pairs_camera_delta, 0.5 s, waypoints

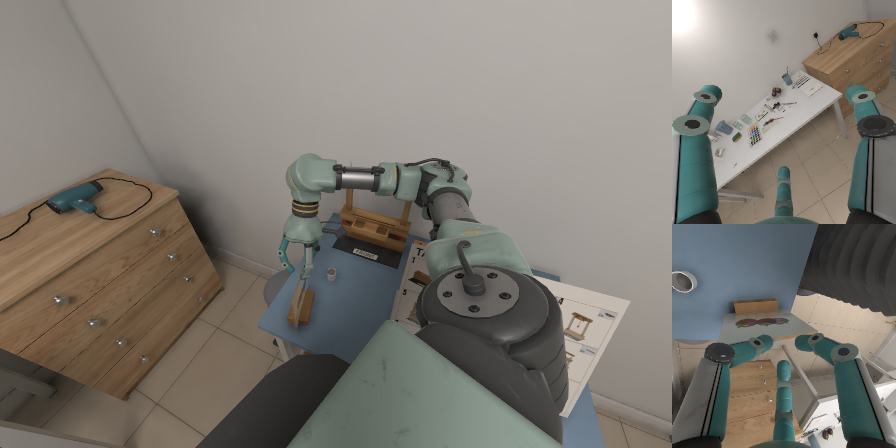R -89 113 623, -12 92 37, -58 24 -78, 30, tips 0 -23 147, 20 12 147, -20 11 147. L -538 360 -207, -76 -17 62, 61 -51 61, 142, tips 0 82 147, 71 -41 147, -71 -41 147. Base. Head -48 43. Camera 703, 0 -73 -68

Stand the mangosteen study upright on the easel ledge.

R: position x=-4 y=+36 z=+37 rotation rx=-0.7 ry=+0.5 rz=+0.2 grip=-1 thumb thumb_x=+0 thumb_y=-1 thumb_z=+0 index index_x=+0 index_y=+0 index_z=+0 middle middle_x=+1 middle_y=+0 middle_z=+0 | L: position x=+1 y=+0 z=+0 | base forward=+0 left=+0 turn_left=+0.0 | head pan=+0.1 tilt=+0.0
